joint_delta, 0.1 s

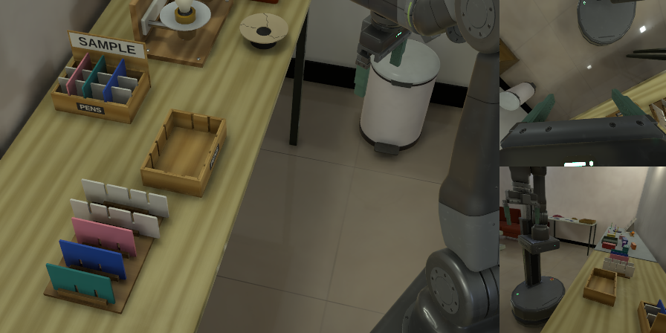R joints 27 22 86 0 72 -27, 427 -260 288, 0 0 -100, 0 100 0, 110. Torso joints 458. Base. Camera -35 639 1119, 44 -50 -75, -75 -66 1

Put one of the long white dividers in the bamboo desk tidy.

R502497502501500498500 B510508500
